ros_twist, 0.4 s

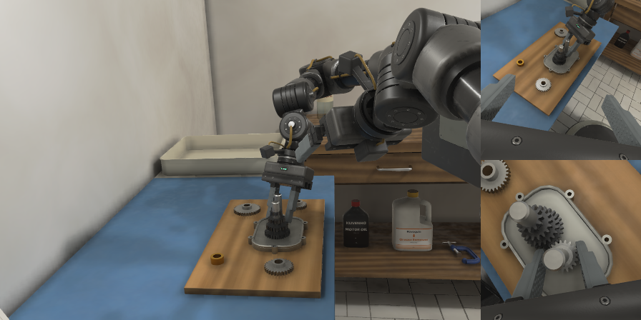R 408 -305 55, 35 35 -87, 71 -71 0, 38. L 383 22 294, 12 -82 -56, -99 -11 -6, 110. Camera 641 731 511, -14 -95 -28, -98 17 -8

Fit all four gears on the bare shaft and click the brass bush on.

right_twist: {linear: {x: -0.066, y: -0.109, z: 0.059}, angular: {x: -0.05, y: 0.03, z: -0.12}}
right_gripper: {position: 0.038}
left_twist: {linear: {x: 0.000, y: 0.000, z: 0.000}, angular: {x: 0.00, y: 0.00, z: 0.00}}
left_gripper: {position: 0.110}
